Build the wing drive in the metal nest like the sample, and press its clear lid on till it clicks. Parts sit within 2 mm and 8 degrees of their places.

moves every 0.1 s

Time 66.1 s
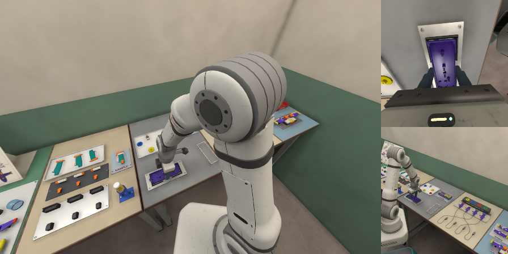C544 R469653323484598493542500409053e515520288

R500499500
hold
hold
hold
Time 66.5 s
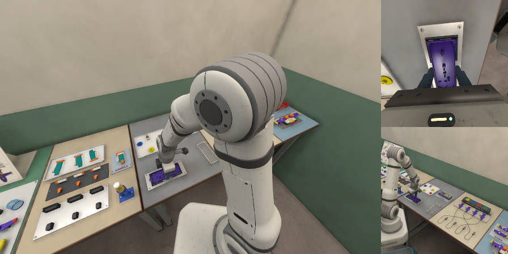C544 R469653323484598493542500409053e515520288

hold
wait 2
R500501500
R500502500
R500503500
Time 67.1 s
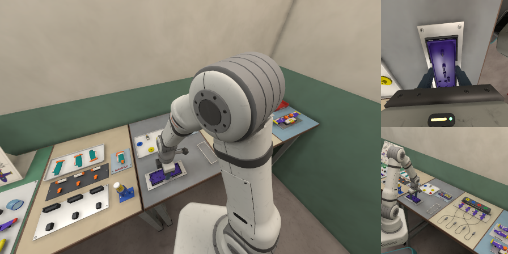C544 R469653323484599493542500409053e515520288

R500503500
R500502500
R500502500
R500502500
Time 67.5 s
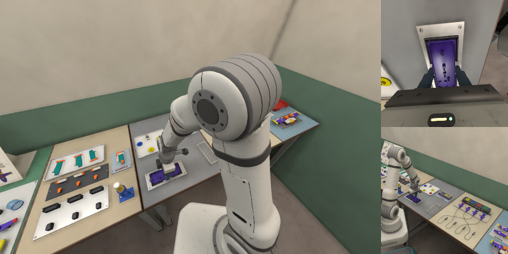C544 R469654323484598492542500409053e514521289

hold
hold
R500501500
R500500500501500500513
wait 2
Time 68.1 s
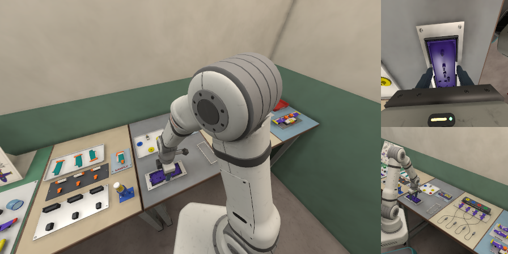C544 R469654323484598493542500409064e515521288

R500499500
R500498500
R500494501
R499488502
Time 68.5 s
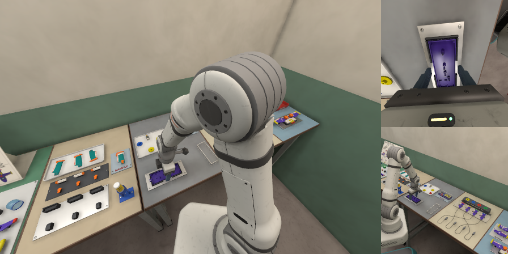C544 R469652323484598493542500409066e515520288

R495480509500497500500
R489474518501493500490
R482470530503486500500
R477469538504479500484
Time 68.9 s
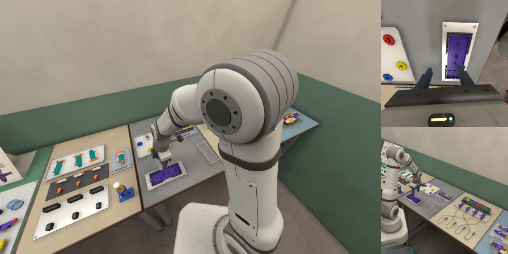C544 R463641333485599494556503417057e517519286

R475475541504473500500
R476483540505469501492
R478491535506464501500
R481495532506460501495
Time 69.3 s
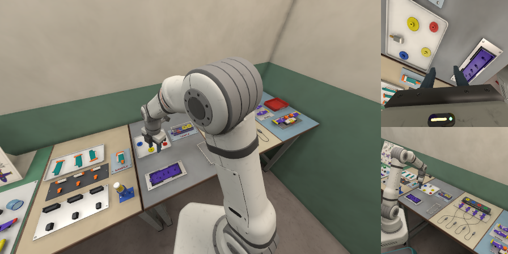C544 R453634349487599494588509454041e512523294

R481499531506458501500
R482501531506458501495
R481504531505458500500
R480508533505460500500
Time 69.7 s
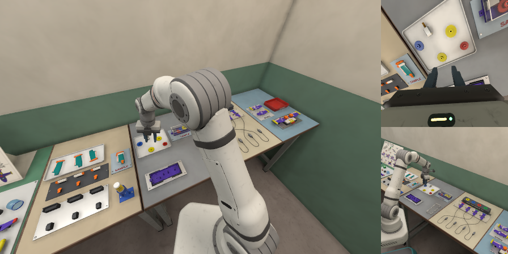C544 R445635362490599494598511515035e504530303

R476514539504469501500
R474519542502479501500
R476520538502486500500
R481518531502490500500
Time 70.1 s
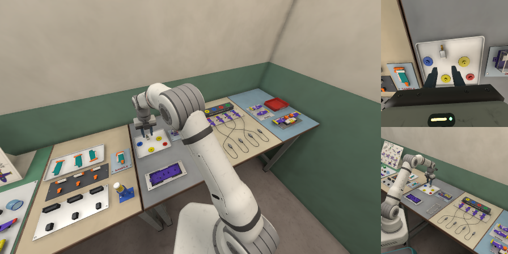C544 R435643379491599495589510544035e495544316

R487512520501494500500
R493508512501497500500
R497504506501498501500
hold
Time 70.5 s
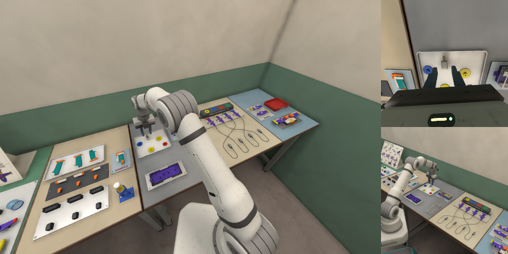C544 R432646384491599495587511549035e491551321

hold
hold
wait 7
R499505500500500500493
R498510499
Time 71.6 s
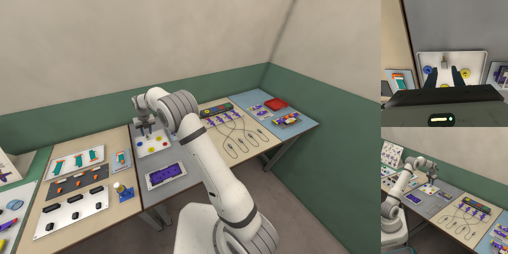C544 R432646384491599495587511549031e491551321

R498516499500499500500
R498518499
R499517500500499500500
R499513500
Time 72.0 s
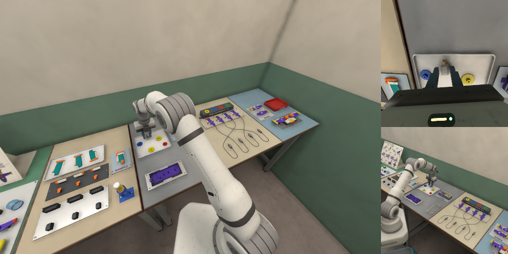C544 R431654383491599495586511550028e490555322

R500508500
R500504500
R500502500
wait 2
R500499500
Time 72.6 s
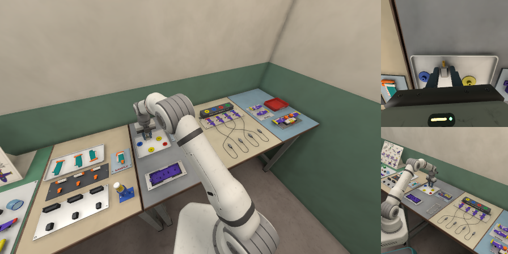C544 R431655384491599495586510550028e489555323

R500497500500500500472
R500496500
hold
hold
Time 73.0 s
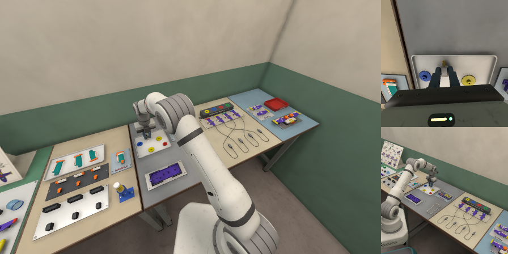C544 R431654383491599495586510550019e489555323

hold
R500496500
R500490500
R500481499
R500476499
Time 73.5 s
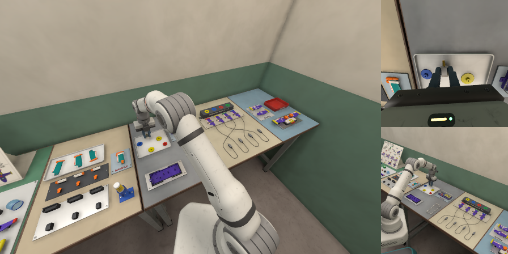C544 R431650383491599495586510550019e490553322

R500478500
R501485500
R500492500
hold
